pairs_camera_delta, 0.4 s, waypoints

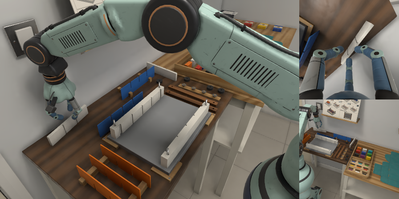R -278 47 704, -4 72 69, -90 -33 30, 33, tips 0 -24 147, 21 12 146, -21 12 147. Base. Camera 554, -2 -79 -61

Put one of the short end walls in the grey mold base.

position x=-22 y=+5 z=+24 rotation rx=+0.2 ry=-0.3 rz=+0.3 grip=+1 thumb thumb_x=+0 thumb_y=+0 thumb_z=+0 index index_x=+0 index_y=+0 index_z=+0 middle middle_x=+0 middle_y=+0 middle_z=+0 | base forward=+0 left=+0 turn_left=+0.0
